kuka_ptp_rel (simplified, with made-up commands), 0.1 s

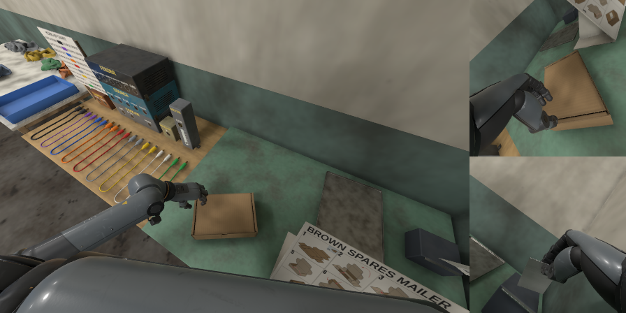R joints -31 19 65 83 121 -62 -89, 219 -681 972, 74 -13 -66, 65 -12 75, 0, tips 16 38 123, 24 50 125, 6 52 124, -13 47 120. L joints -19 60 -25 133 54 -44 -25, 356 189 915, 3 -4 -100, -49 87 -5, 32, tips 17 -23 123, 26 -71 125, 6 -71 124, -15 -72 121. Torso joints 804. Base. Camera 125 7 1550, 60 7 -80, 12 -99 0

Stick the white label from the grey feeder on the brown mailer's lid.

R: PTP_REL {A1 -5.11, A2 1.34, A3 -2.53, A4 7.09, A5 -2.69, A6 2.34, A7 6.42}
L: PTP_REL {A1 0.27, A2 -0.22, A3 -0.26, A4 -0.26, A5 -0.14, A6 -0.08, A7 0.02}
L: GRIP(32.5)
SET_torso({t1 1.0})
SET_base({forward -0.1, left 0.0, turn_left -0.05})
